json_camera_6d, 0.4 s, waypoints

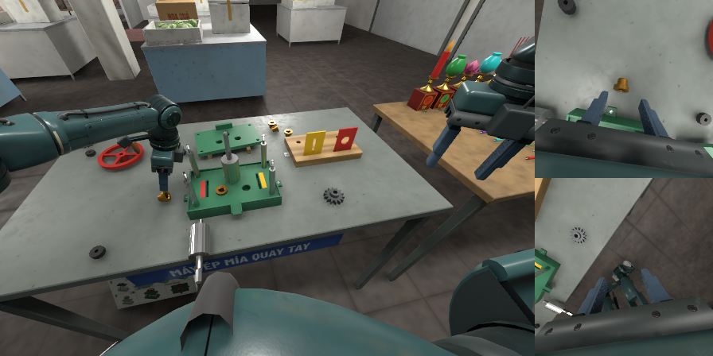R 317 -22 342, 0 72 69, 90 31 -32, 60. L -295 3 593, -29 73 62, -23 -68 69, 55. Base. Head -12 45. Camera 1301, 0 -71 -70
{"right": {"position": [0.317, -0.022, 0.342], "rotation": [0.445, -0.622, 0.644, 0.895, 0.308, -0.321], "gripper": 0.060}, "left": {"position": [-0.295, 0.003, 0.593], "rotation": [-0.929, -0.061, -0.366, -0.228, -0.685, 0.692], "gripper": 0.055}, "base": [0.000, 0.000, 0.000], "head": [-0.202, 0.780]}

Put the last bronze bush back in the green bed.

{"right": {"position": [0.317, -0.022, 0.342], "rotation": [0.445, -0.622, 0.644, 0.895, 0.308, -0.321], "gripper": 0.060}, "left": {"position": [-0.300, 0.047, 0.626], "rotation": [-0.922, -0.098, -0.374, -0.212, -0.680, 0.702], "gripper": 0.055}, "base": [0.000, 0.000, 0.000], "head": [-0.201, 0.780]}
